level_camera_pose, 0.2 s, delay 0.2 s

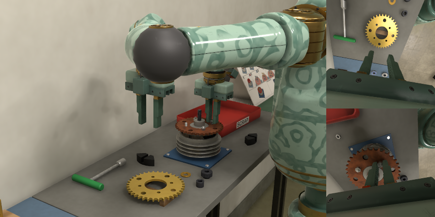R 154 445 1227, -1 100 0, 80 0 -60, 12. L -31 351 953, 0 100 0, 83 1 -56, 34. Base. Camera 1402, 0 32 95, 100 0 0
R538611557499600500580500440012 L492588488500600500583501444034 B500500500

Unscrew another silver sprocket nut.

R539611557499600500586500450009
